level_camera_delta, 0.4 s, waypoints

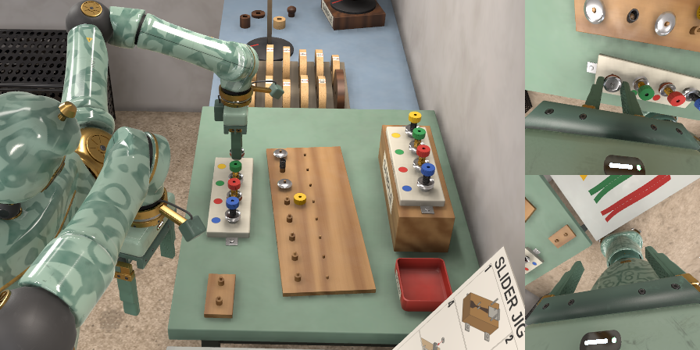R -157 784 779, 0 100 0, -32 0 -95, 110. L -49 948 1331, 0 100 0, -2 0 -100, 31. Base. Camera 1014, 0 61 79, 100 -1 0

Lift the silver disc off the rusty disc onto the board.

R500500500 L526469461500500500484 B500500500
